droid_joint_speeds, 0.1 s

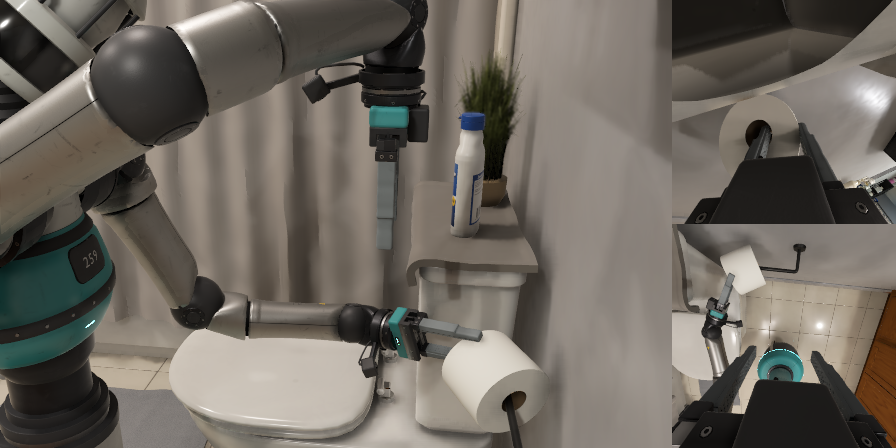R joints 122 7 -103 62 -58 98 -126, 447 14 500, 0 0 -100, 0 -100 0, 80. L joints 15 10 9 68 -65 41 145, 581 194 237, 89 -45 13, -25 -22 94, 40. Torso joints 47. Camera 478 -643 742, -13 93 -35, 99 14 0

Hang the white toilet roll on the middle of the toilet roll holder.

[0.00, 0.00, 0.00, 0.00, 0.00, 0.00, 0.00, 0.00, 0.44, 0.12, -0.15, -0.70, 0.09, 0.49, -0.11, 0.56, 0.000]
